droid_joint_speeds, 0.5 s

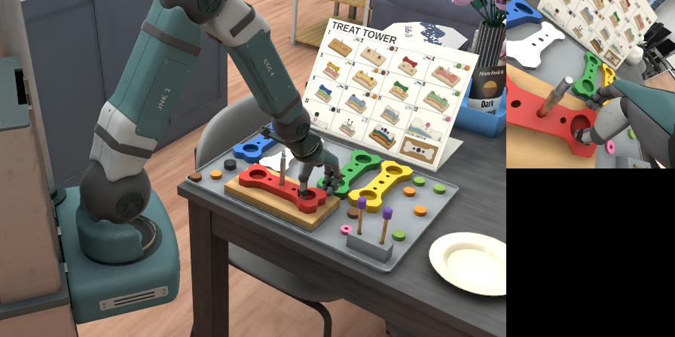R joints -16 22 128 -3 0, 507 144 49, -7 -2 -100, 96 27 -7, 52, tips 15 13 124, 24 80 126, 7 80 125. Torso joints 518. Base. Camera -29 -864 834, 30 79 -54, 94 -35 2

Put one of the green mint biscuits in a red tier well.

[0.15, -0.03, -0.10, 0.11, -0.01, 0.58, 0.000, 0.011, 0.000, 0.000, -0.012, 0.000, 0.000, -0.012, 0.000, 0.000, 0.000, 0.000, 0.000]
